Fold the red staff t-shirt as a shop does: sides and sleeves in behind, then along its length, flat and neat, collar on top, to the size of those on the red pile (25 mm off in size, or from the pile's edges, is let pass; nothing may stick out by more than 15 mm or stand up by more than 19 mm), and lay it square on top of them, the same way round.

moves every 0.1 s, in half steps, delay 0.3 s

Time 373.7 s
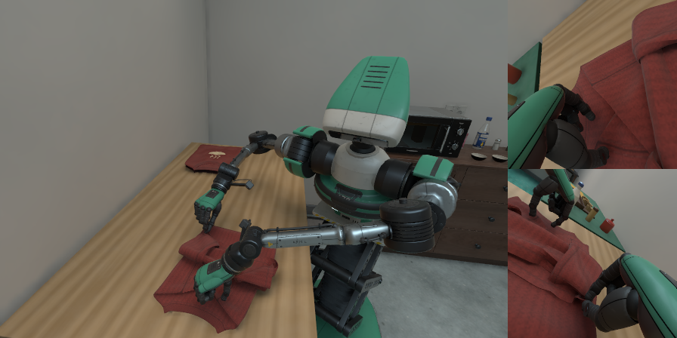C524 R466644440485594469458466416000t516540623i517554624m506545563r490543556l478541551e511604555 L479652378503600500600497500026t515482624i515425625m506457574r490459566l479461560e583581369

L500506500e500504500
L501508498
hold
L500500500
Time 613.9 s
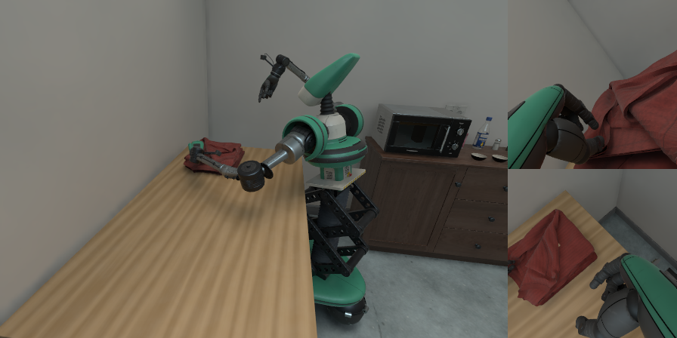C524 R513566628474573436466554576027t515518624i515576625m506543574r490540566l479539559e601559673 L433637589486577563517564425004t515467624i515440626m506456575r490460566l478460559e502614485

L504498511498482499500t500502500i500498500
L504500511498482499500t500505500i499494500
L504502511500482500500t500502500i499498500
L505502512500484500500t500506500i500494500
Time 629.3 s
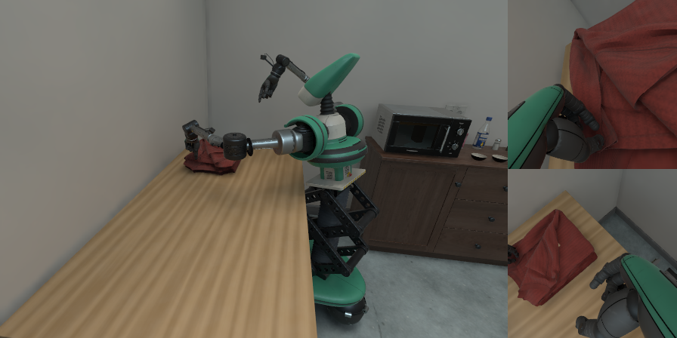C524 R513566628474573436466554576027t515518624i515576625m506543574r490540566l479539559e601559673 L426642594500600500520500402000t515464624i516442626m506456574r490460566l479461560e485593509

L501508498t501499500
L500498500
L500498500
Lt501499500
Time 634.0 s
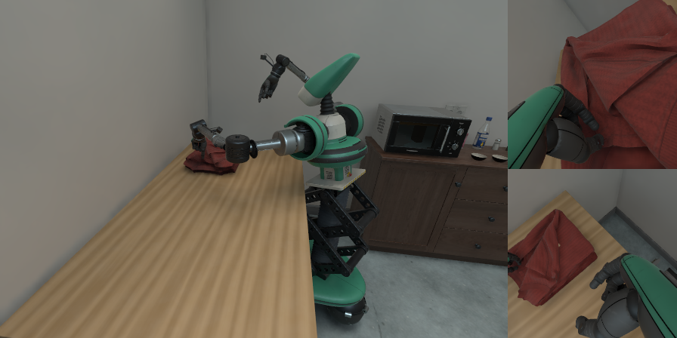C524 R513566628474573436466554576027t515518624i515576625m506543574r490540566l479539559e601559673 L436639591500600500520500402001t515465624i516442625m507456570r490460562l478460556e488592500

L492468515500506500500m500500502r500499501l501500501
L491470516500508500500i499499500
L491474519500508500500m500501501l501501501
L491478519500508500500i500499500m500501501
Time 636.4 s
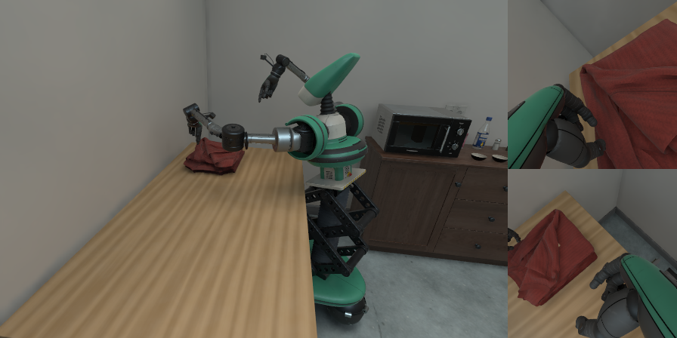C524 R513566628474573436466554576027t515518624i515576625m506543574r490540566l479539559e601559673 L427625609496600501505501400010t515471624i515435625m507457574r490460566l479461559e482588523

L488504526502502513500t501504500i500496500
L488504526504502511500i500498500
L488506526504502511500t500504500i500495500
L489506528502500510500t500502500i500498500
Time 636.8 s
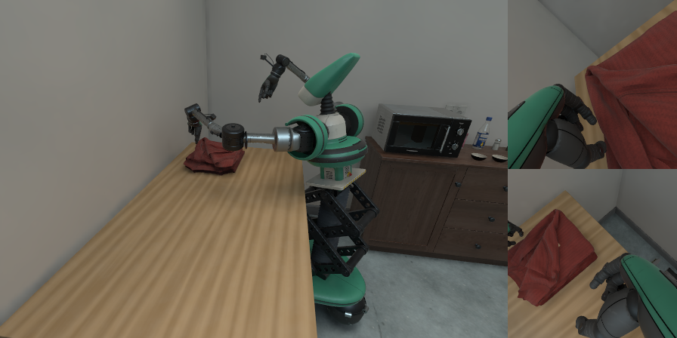C524 R513566628474573436466554576027t515518624i515576625m506543574r490540566l479539559e601559673 L424626614488599502504503400015t515474624i515432625m507457574r490460566l479461559e482589526

L488508526503500508500t500504500i500496500
L486508528503500505500
L483510528502500504500
L485512529
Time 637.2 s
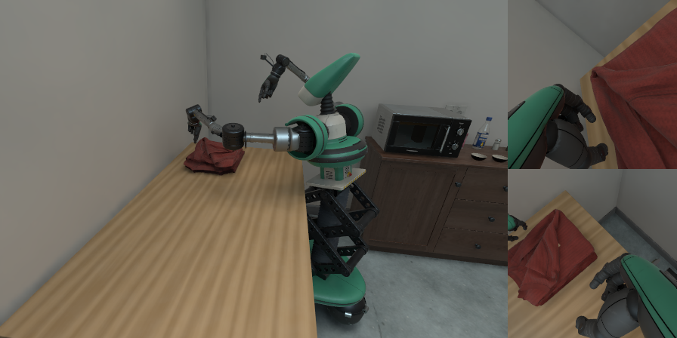C524 R513566628474573436466554576027t515518624i515576625m506543574r490540566l479539559e601559673 L421627619481598504503505400021t515478624i515428625m507457574r490460566l479461559e482589530

L485516527
L489518522500500500500
L492518515
L498518509
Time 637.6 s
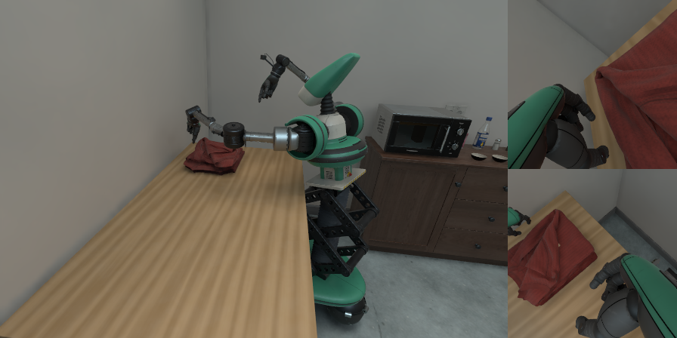C524 R513566628474573436466554577027t515518624i515576625m506543574r490540566l479539559e601559673 L418629625479598505502506400025t515481624i515426625m507457574r490460566l479461559e482590538

L499518504497500500500e502500510
L500520503e501500508
L499518502
L500518500
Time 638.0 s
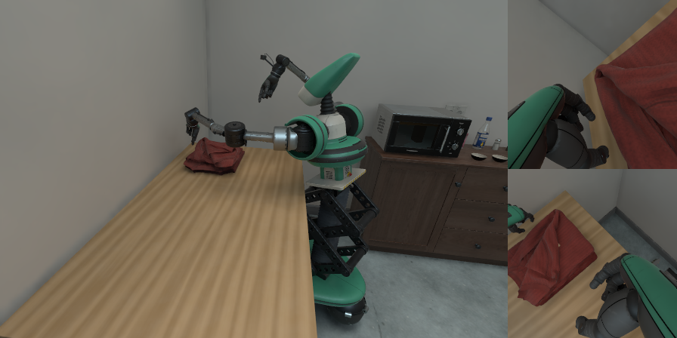C524 R513566628474573436466554576027t515518624i515576625m506543574r490540566l479539559e601559673 L416633629479598505502506400025t515481624i515426625m507457574r490460566l479461559e483592543

L504510498498498499500
L507504498
L510500498500498497500
L513500498500496497500
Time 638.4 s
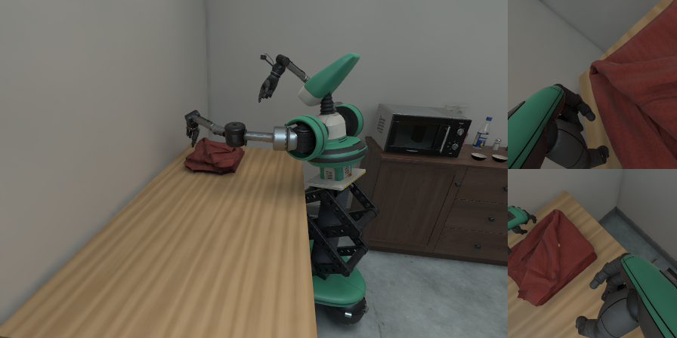C524 R513566628474573436466554576027t515518624i515576625m506543574r490540566l479539559e601559673 L416637629479598504502504400025t515481624i515426625m507457574r490460566l479461559e483592545

L514500496501496496500
L514498496501496496500
L514500496501496496500
L515500498500496494500
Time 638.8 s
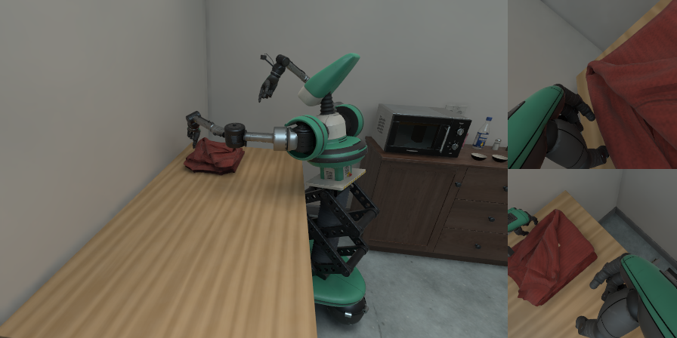C524 R513566628474573436466554576027t515518624i515576625m506543574r490540566l479539559e601559673 L418638629481598503504504400025t515481624i515426625m507457574r490460566l479461559e483593543

L515500498500496494500
L515500498500496494500
L515500498500496497500
L515500495500496497500
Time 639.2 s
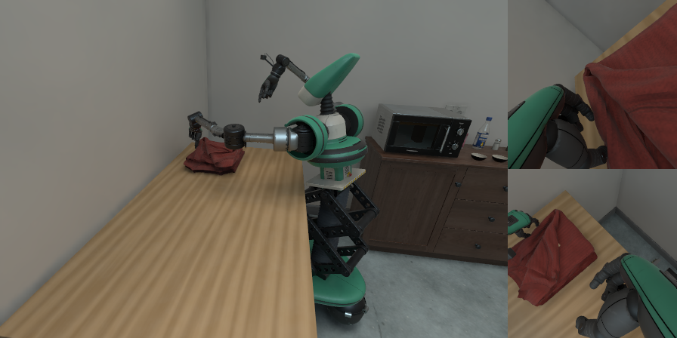C524 R513566628474573436466554576027t515518624i515576625m506543574r490540566l479539559e601559673 L421638628484599503507504400025t515481624i515426625m507457574r490460566l479461559e482593539

L514500496501496496500
L513500498501496496500
L510500498500498497500
L510498498500498497500
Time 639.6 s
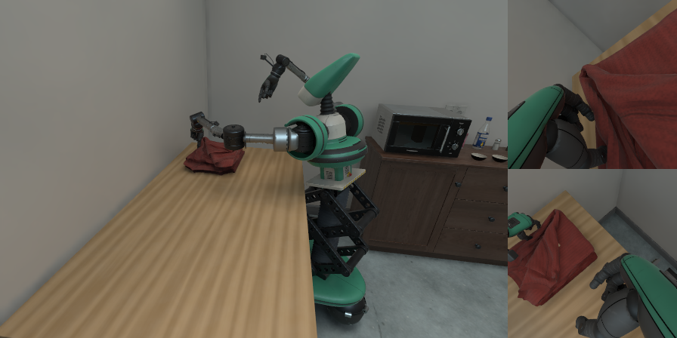C524 R513566628474573436466554576027t515518624i515576625m506543574r490540566l479539559e601559673 L424638628486599502510504401025t515481624i515426625m507457574r490460566l479461559e482593537

hold
hold
hold
L498484499498500499500
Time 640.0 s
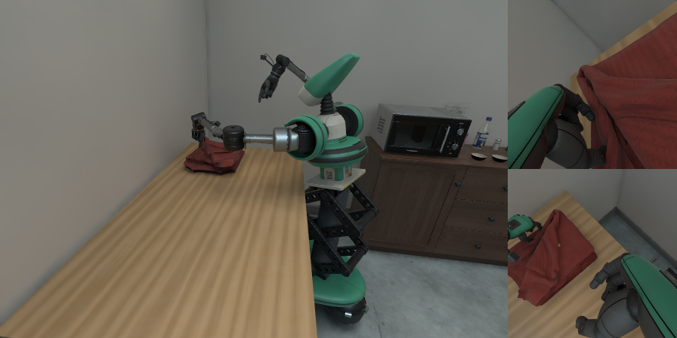C524 R513566628474573436466554576027t515518624i515576625m506543574r490540566l479539559e601559673 L426638627488599503512504401025t515481624i515426625m507457574r490460566l479461559e482593535

L497468497500500497500t500501500i500499500
L495460496500500497500
L497468495500500497500t500502500
L495476493498498496500t500501500
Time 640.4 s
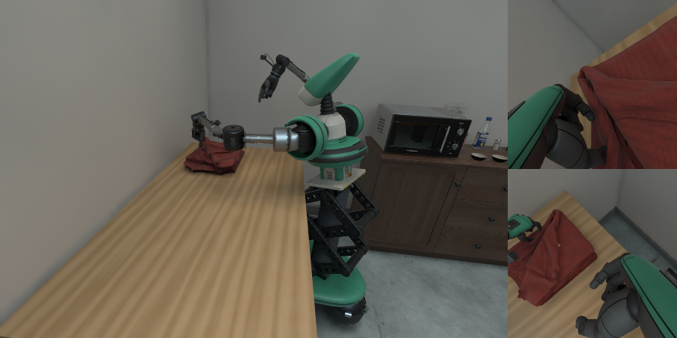C524 R513566628474573436466554576027t515518624i515576625m506543574r490540566l479539559e601559673 L426636627489599502513504401025t515481624i515426625m507457574r490460566l479461559e482593535

L498486490498494496500t500501500i500499500
L498492487498490496500
L499492483501488496500t500501500i500499500e499488480
L499490480501484496500i500499500
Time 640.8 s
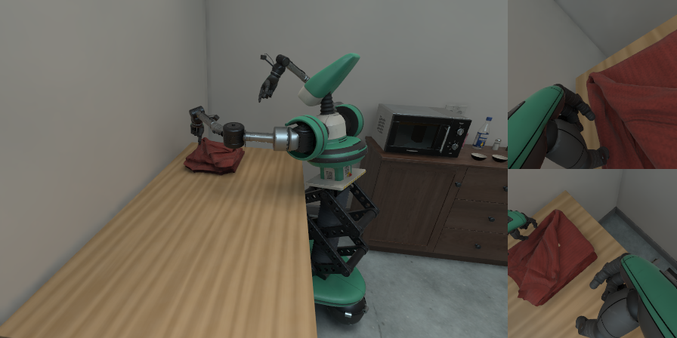C524 R513566628474573436466554576027t515518624i515576625m506543574r490540566l479539559e601559673 L425631626492600502514503401026t515482624i515425625m507457574r490460566l479461559e482590536

L498490477500480494500t500502500i500499500
L498496475498476496500i500499500
L497496473498474496500i500499500
L498494472498470496500t500501500i500499500
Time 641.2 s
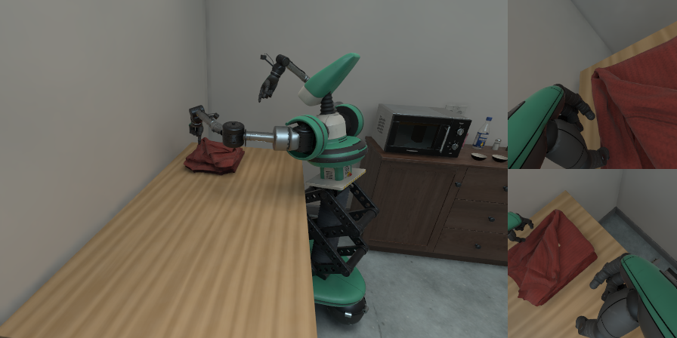C524 R513566628474573436465554576027t515518624i515576625m506543574r490540566l479539559e601559673 L425629622495600501524503403028t515483624i515423625m507457574r490460566l479461559e482588532

L499494470498468496500t500501500i500498500
L501496469500466497500i500499500
L499498470500466497500t500502500i500499500
L498498472500466497500i500499500
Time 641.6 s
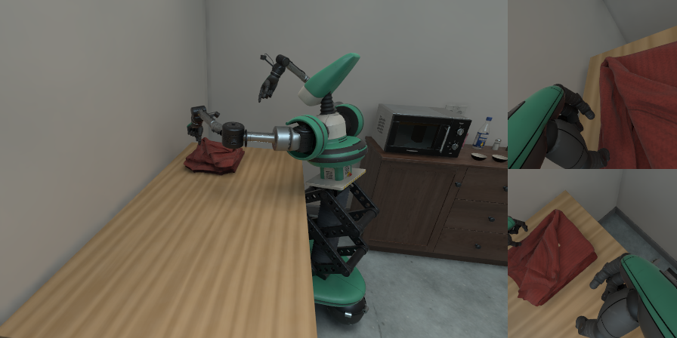C524 R513566628474573436466555576027t515518624i515576625m506543574r490540566l479539559e601559673 L425628617498600500542501409030t515484624i515422625m507457574r490460566l479461559e482587526

L498498472500466497500
L500500473500466497500i500499500
L500500476498468499500t500501500i500499500
L500502476498470499500
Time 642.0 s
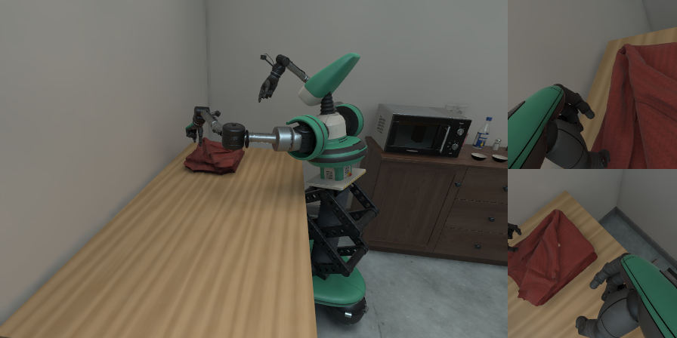C524 R513566628474573436466554576027t515518624i515576625m506543574r490540566l479539559e601559673 L425628611500600500563500422032t515486624i515421625m507457574r490460566l479461559e482586520

L500502476498472499500i500499500
L500504476498474499500e502492489
L498504477500476500500t500501500i500499500
L500504479499476502500
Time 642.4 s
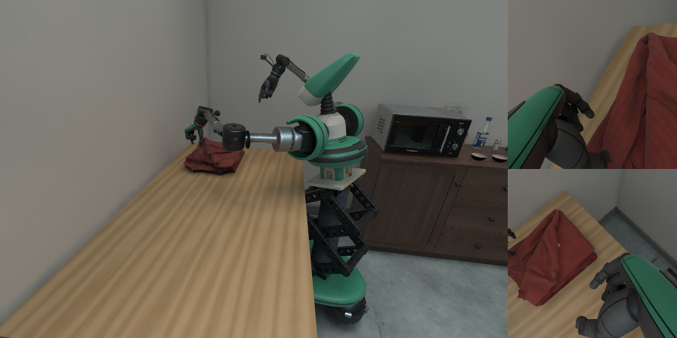C524 R513566628474573436466554576027t515518624i515576625m506543574r490540566l479539559e601559673 L425628606501600500578499438033t515486624i515420625m507457574r490460566l479461559e483585516

L503504479499478502500i500499500
L501506480500478500500
L501508480500480500500t500501500i500499500
L500508482500480500500
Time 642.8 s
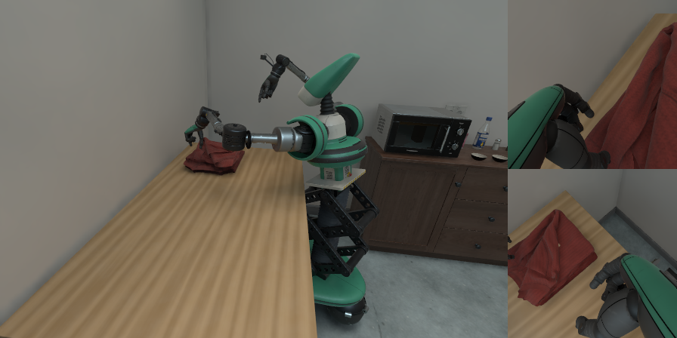C524 R513566628474573436466554576027t515518624i515576625m506543574r490540566l479539559e601559673 L425629601501600500588500453034t515487624i515419625m507457574r490460566l479461559e484585513

L500506484497482500500i500499500
L500506484497484500500
L502504486500484500500
L501506487500486500500
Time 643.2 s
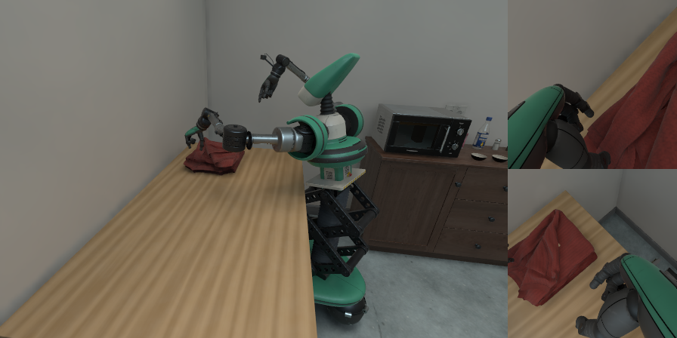C524 R513566628474573436466554576027t515518624i515576625m506543574r490540566l479539559e601559673 L425630597500600501594500466035t515488624i515419625m507457574r490460566l479461559e484585511

L499504489500488500500
hold
L500500497500496500500
hold
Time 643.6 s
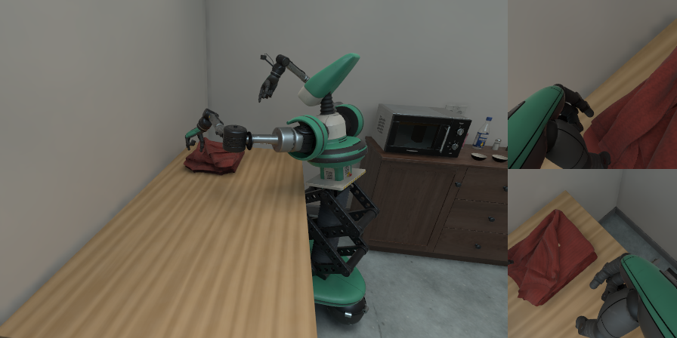C524 R513566628474573436466554576027t515518624i515576625m506543574r490540566l479539559e601559673 L425632595500600500597500476036t515488624i515418625m507457574r490460566l479461559e484585510

hold
L501500498
L501504498499502502500
L501508498500502503500
L503512500500504503500
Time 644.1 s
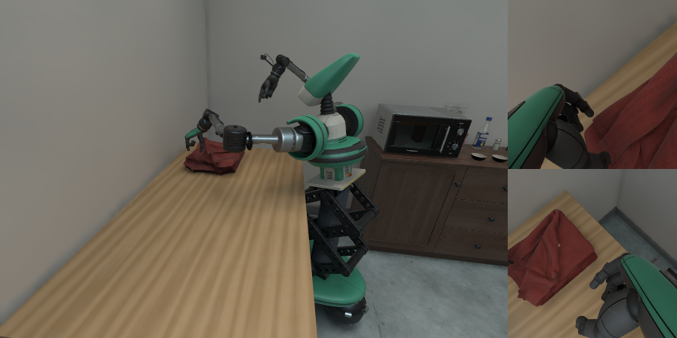C524 R513566628474573436466554576027t515518624i515576625m506543574r490540566l479539559e601559673 L425632594500600500598500478036t515488624i515418625m507457574r490460566l479461559e484585510

L503512500
L501512498500502503500
L500512500
L500512500
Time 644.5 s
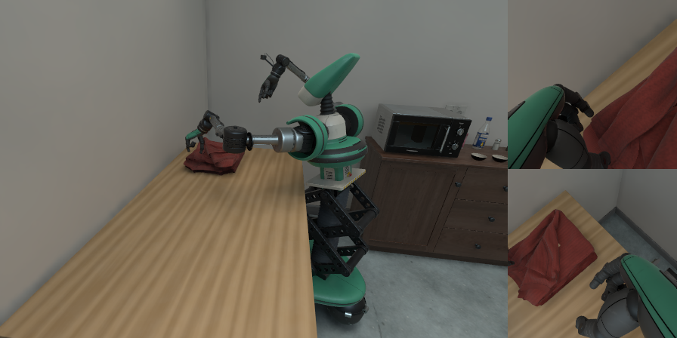C524 R513566628474573436466554576027t515518624i515576625m506543574r490540566l479539559e601559673 L425634594499600500597501476036t515488624i515418625m507457574r490460566l479461559e485586509

L500512500
L500510500
L500510500
L500512500
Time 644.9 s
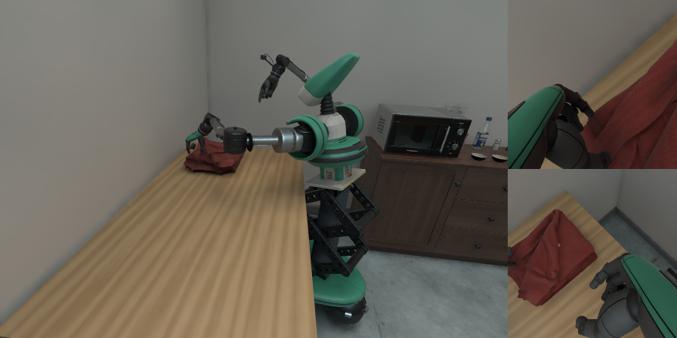C524 R513566628474573436466554576027t515518624i515576625m506543574r490540566l479539559e601559673 L425636594498600500597502476036t515488624i515418625m507457574r490460566l479461559e485587509

L501512498
L501512498
L500510500
L500512500
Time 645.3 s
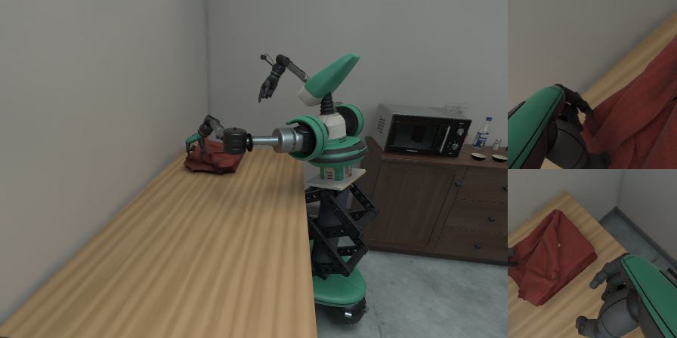C524 R513566628474573436466554576027t515518624i515576625m506543574r490540566l479539559e601559673 L425639594498600500597502476036t515488624i515418625m507457574r490460566l479461559e485588509

L500510500
L500508500
L500506500e500494500
L500506500
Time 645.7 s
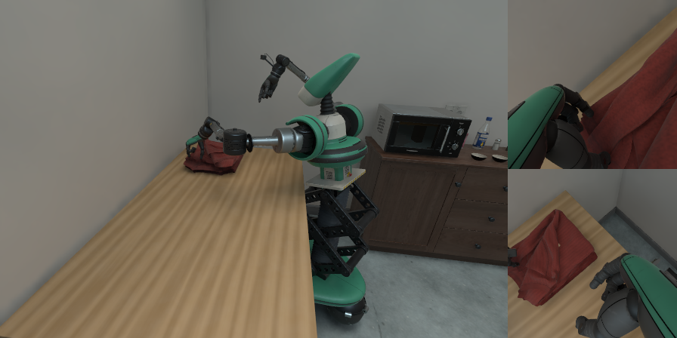C524 R513566628474573436466554576027t515518624i515576625m506543574r490540566l479539559e601559673 L425641594498600500597502476036t515488624i515418625m507457574r490460566l479461559e485588509

L500506500
L501508498
L501508498
L500510500t501500500
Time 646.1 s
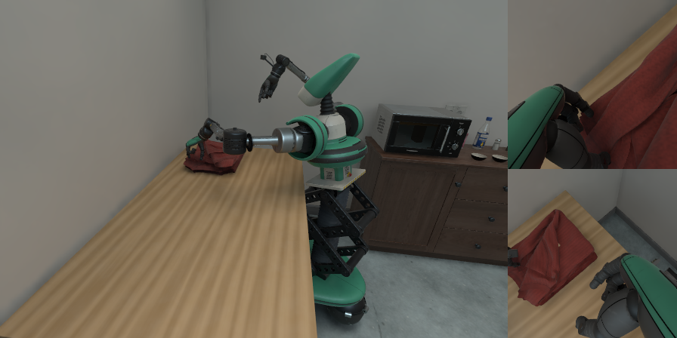C524 R513566628474573436466554576027t515518624i515576625m506543574r490540566l479539559e601559673 L425643594498600500597502476036t515488624i515418625m507457574r490460566l479461559e484588509

L500500500
hold
L500500500
hold
